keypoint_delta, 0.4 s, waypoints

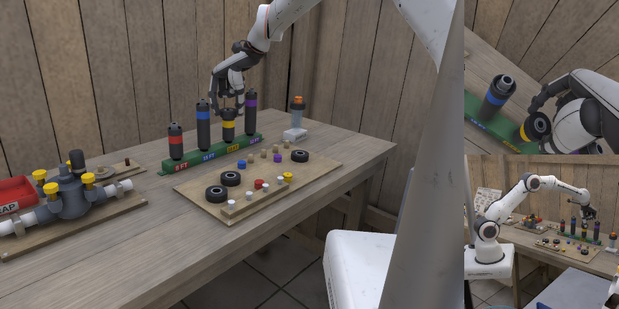R -10 298 1004, 0 100 0, -72 0 70, 15, tips -3 40 177, 45 90 179, 9 63 99, -14 58 88, -31 58 79. Base. Camera 1218, 0 41 91, 100 -1 0

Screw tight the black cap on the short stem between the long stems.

R500500499493500509507499494t522507497i483495496m500500500r500500500l500500500 B500500500
